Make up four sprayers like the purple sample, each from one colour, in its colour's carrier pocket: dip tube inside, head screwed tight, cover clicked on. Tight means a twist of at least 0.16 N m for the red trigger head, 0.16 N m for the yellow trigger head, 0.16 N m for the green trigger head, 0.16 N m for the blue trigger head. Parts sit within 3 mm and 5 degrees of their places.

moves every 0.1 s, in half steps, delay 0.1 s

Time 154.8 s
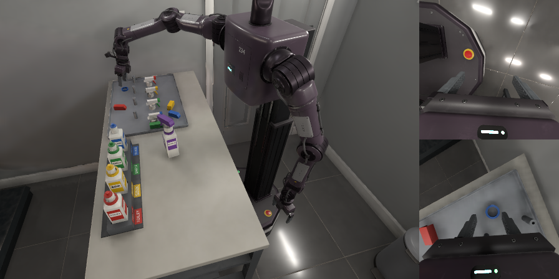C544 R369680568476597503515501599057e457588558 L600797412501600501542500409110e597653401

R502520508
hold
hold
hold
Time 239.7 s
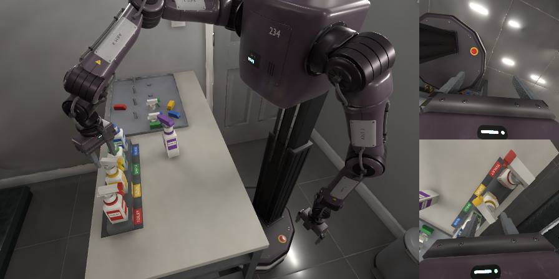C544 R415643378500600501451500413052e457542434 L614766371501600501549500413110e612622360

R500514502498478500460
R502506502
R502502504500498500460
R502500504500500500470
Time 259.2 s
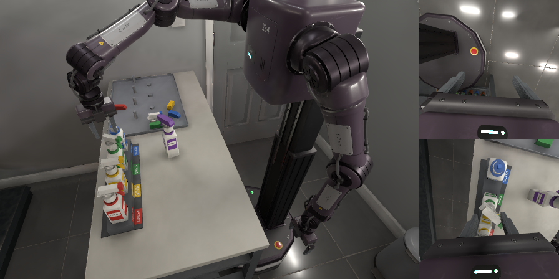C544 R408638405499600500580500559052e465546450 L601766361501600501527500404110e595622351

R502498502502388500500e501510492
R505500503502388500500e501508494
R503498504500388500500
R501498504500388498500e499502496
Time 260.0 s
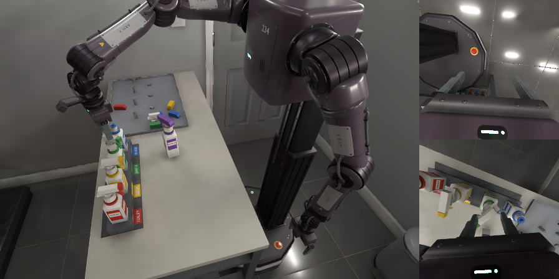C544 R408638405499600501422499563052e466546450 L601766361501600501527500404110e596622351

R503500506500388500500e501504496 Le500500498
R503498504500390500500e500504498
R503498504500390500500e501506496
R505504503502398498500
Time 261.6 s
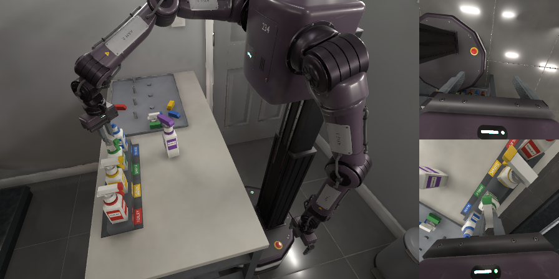C544 R408645405499600500444500417016e466546449 L601766361501600501527500404110e595622352

R503498504500522500500
R503498504500548500500
R502498502500570500500
R500498502498586500500
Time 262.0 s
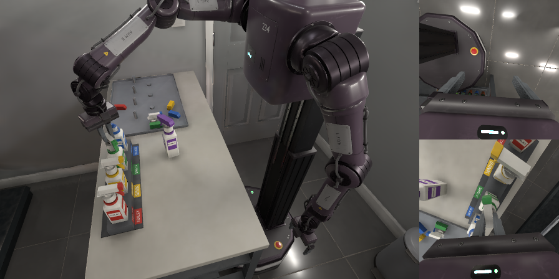C544 R408644405500600501426500433016e466547449 L601766361501600501527500404110e595622352

R502500502498596502500
R500498502498604502500
R500498502498606502500
R500498502498606502500
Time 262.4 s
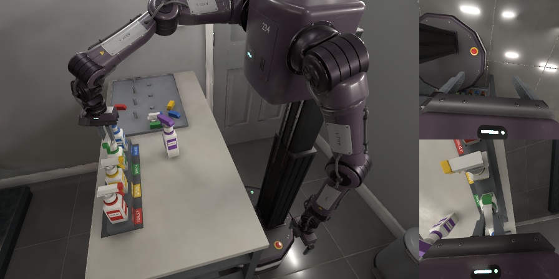C544 R408645405500600501401500513016e466554448 L601766361501600501527500404110e595622352

R500498502498606502500
R500500502499606504500
R498500502499608504500e498506502
R498498502498608502500e498500498
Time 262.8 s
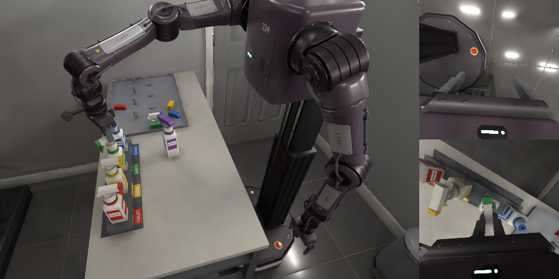C544 R408645405500600501435500576016e466557448 L601766361501600501527500404110e595622352

R498498502501606504500e502500498
R498498500501606504500e502498498
R498498502501608504500
R498498502501608504500e502502498
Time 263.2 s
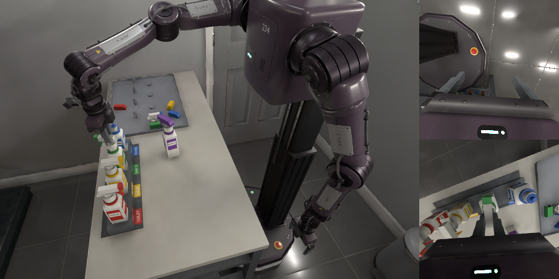C544 R408645405501600500522499598016e466557447 L601766361501600501527500404110e596622351

R499500504501608504500
R499498504501606504500e500500502
R499498504501606504500e498496502
R499498506503608504500e503498495
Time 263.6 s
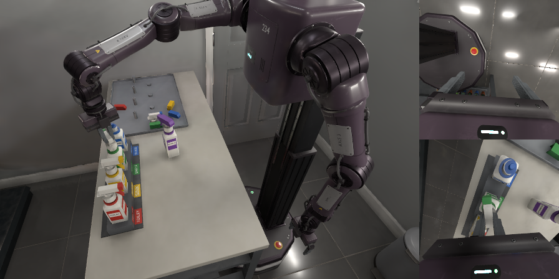C544 R408645405501600500581500559016e466557448 L601766361501600501527500404110e596622351

R501498506503608504500e502500498
R501498506503606504500e501502496
R501500506502608502500e505502491
R501500506502608502500
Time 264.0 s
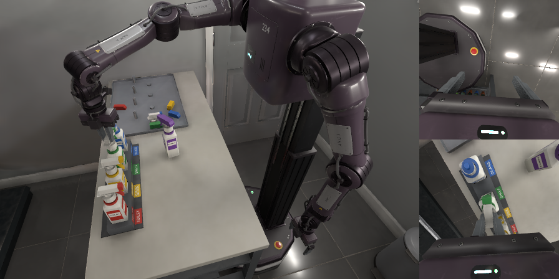C544 R408645405500600500598500480016e466557448 L601766361501600501527500404110e596622351

R503498506502608502500e505504491
R505498505502608502500e503496495
R505498505500606502500e500500500
R505500505500606502500e500502498
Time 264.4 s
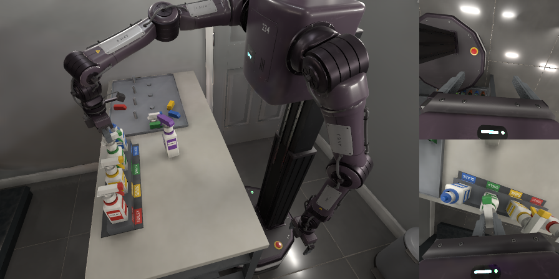C544 R408645405499600500542501409016e466557448 L601766361501600501527500404110e595622351

R503500506500600500500
R503498506500588500536
R505498503500566500500
R503498504500542502500
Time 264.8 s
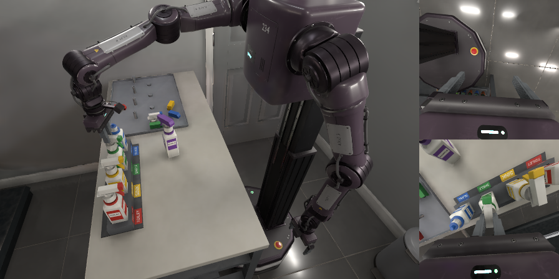C544 R408645405500600500483500402016e466559447 L601766361501600501527500404110e596622351

R503498504500520502500
R505498503500506500500
hold
hold
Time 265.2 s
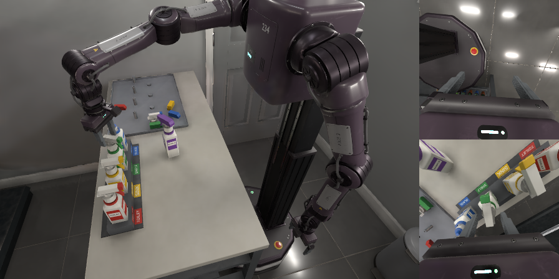C544 R408645405499600501469500405052e466559447 L601766361501600501527500404110e596622351

hold
hold
R503484506500476500500e497482505
R503468506500448500500
R505466503500422500500
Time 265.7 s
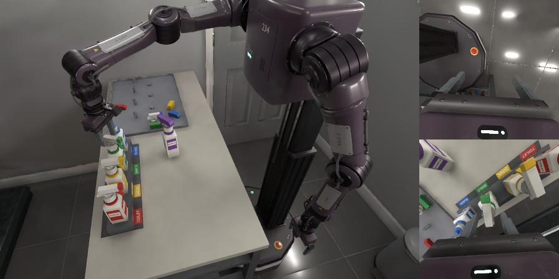C544 R408644405500600501476501403052e466558448 L601766361501600501527500404110e596622351

R505476503500400500500
R503486504500390500500
R503494504502388498500
R505500503502390498500e503480491
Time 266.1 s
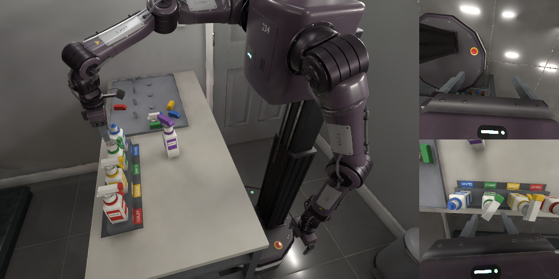C544 R408639405499600500546501411052e465551450 L601766361501600501527500404110e596622351

R502498502500390500500
R503498504500388500500e502490498
R503498504500388500500e503498495
R503500504500390500500e503502495
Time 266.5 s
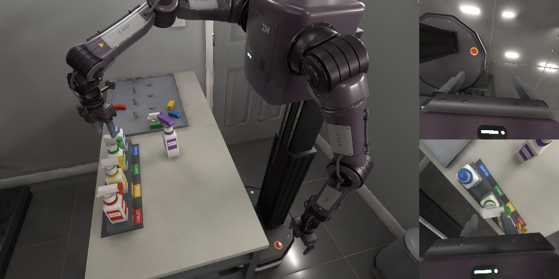C544 R408639405500600501597501477052e466547450 L601766361501600501527500404110e596622351

R503498504500388500500e503506495
R503498504500388500500e502504498
R503498504500388500500e503504495
R503498504500390500500
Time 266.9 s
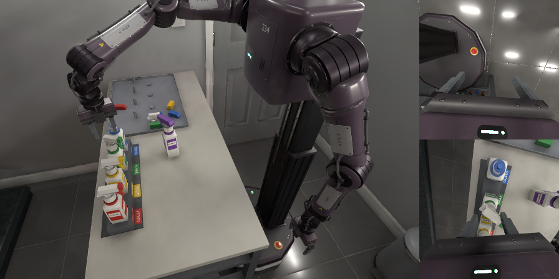C544 R408639405500600501580500559052e465547450 L601766361501600501527500404110e596622351

R502500502500390500500e501502496
R503498504500388500500e501512496
R502500502500388500500
R503498504500388500500e503500495
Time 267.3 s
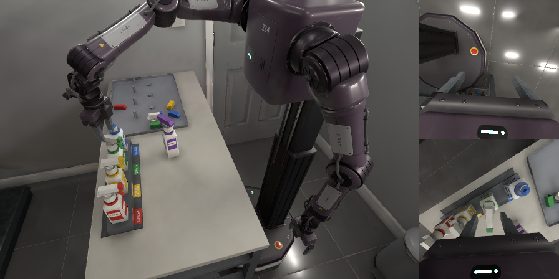C544 R408639405500600501507499600052e465547450 L601766361501600501527500404110e596622351

R505498503502388500500e503506493
R503498504500388500500e503508495
R502498502500388498500e501504494
R503498504500390500500e503502495
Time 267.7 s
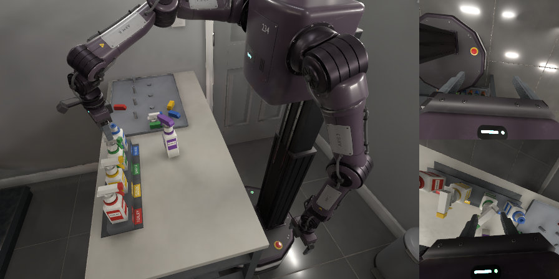C544 R408639405499600501422499562052e466547450 L601766361501600501527500404110e596622351

R503498504500388500500e503502495
R503500504500388500500e503502495
R502500502500390500500e501504496
R503502504500398500500
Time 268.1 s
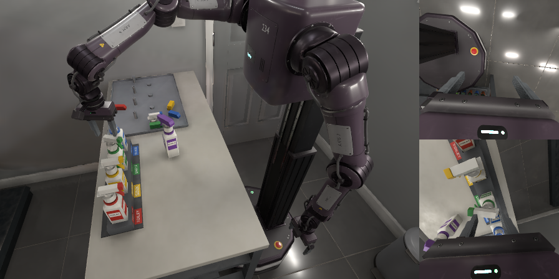C544 R408639405499600501402499481052e466546450 L601766361501600501527500404110e596622351

R503510504500410500500
R503520504500426500500
R503526504500442500460
R503522504502462500460
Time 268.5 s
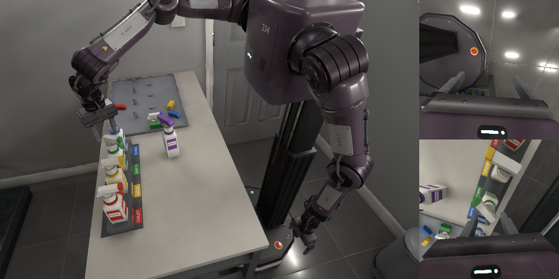C544 R408642405499600500433500426052e466545449 L601766361501600501527500404110e596622351

R502514502500480500460
R502506502500490500500
R503502504500498500500
R503498504500500500460
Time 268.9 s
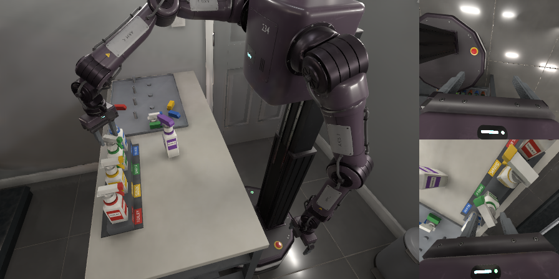C544 R408645405499600501445500417042e466546448 L601766361501600501527500404110e596622351

R503498504500500500472
hold
hold
R503498504498524500500
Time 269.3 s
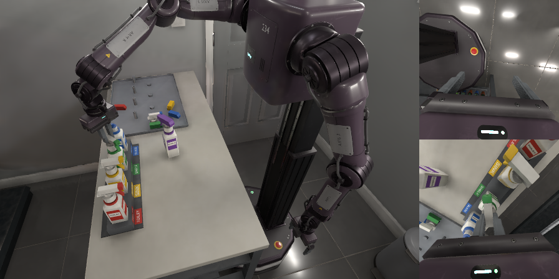C544 R408645405499600501445501417016e466546448 L601766361501600501527500404110e596622351

R503498504498548500500
R502498502498568500500
R500498502500586500500
R500498502498598500500
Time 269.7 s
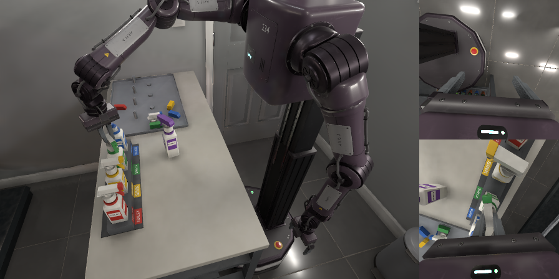C544 R408645406500600501421500439016e466548449 L601766361501600501527500404110e596622351

R502498502498604502500
R500498502498606502500
R500498502498606502500
R500500500498606502500
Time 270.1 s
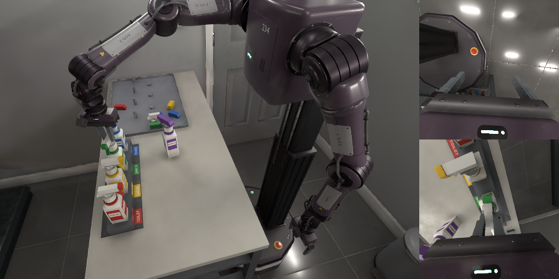C544 R408645406500600501401500513016e466554448 L601766361501600501527500404110e596622351

R500500502499606504500
R500498502499608504500e500510500
R498498502498608502500e501502496 Le498500500
R496500503500606502500
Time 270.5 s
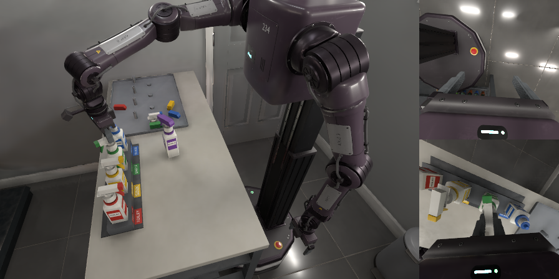C544 R408645405501600501452500588016e466557447 L601766361501600501527500404110e595622352

R498500502501606504500e498502500
R498498502501608504500e499490508
R498498502501608504500
R499498504501608504500e498502500
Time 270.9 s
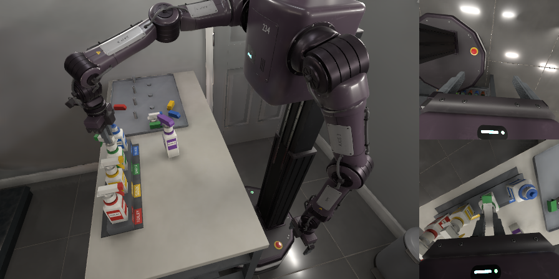C544 R408646405501600500531499595016e466558447 L601766361501600501527500404110e596622351

R499498504501608504500e498500502
R499498504501606504500e498502498
R501498504503606504500e501498496
R501498506503608504500
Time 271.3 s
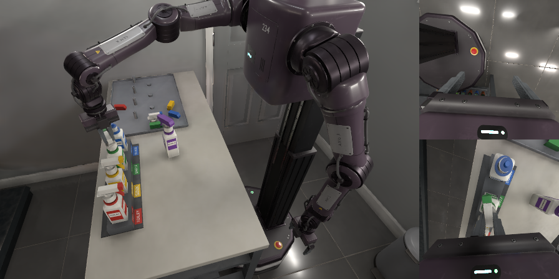C544 R408646405501600500586500550016e466558448 L601766361501600501527500404110e596622351

R501498506502608502500e505502491
R501500506502608502500
R503498506502608502500e505500493
R503498508500608502500e497496505
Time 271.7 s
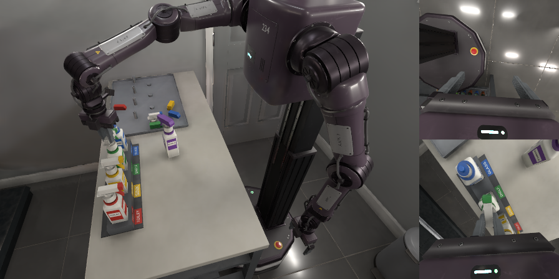C544 R408646405500600500595500470016e466558447 L601766361501600501527500404110e596622351

R503498508500608502500e498502498
R505500505500608500500e501502494
R505500503500606500500
R505498503500598500500
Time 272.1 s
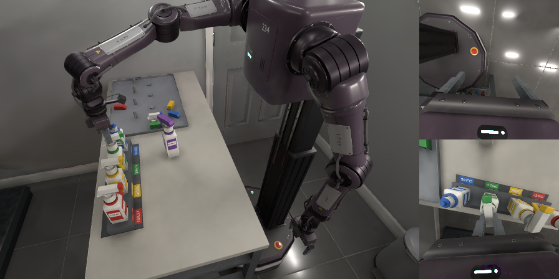C544 R407646405500600500533500405016e466558448 L601766361501600501527500404110e596622351

R505498503500586502536
R503498504500566502500
R503498504500544500500
R503498504500522500500e502498489
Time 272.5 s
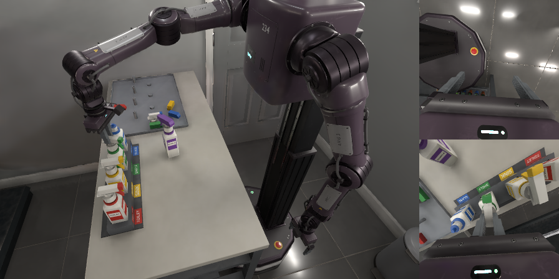C544 R408646405500600501478500402016e466560447 L601766361501600501527500404110e596622351

hold
hold
hold
hold
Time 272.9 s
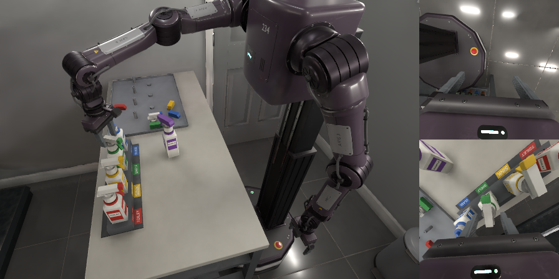C544 R408646405500600501469501405052e467560446 L601766361501600501527500404110e596622351

hold
R503484504500476500500
R503468504500448500500
R505466503500422500500e492464511
R507476505500400500500e494464513
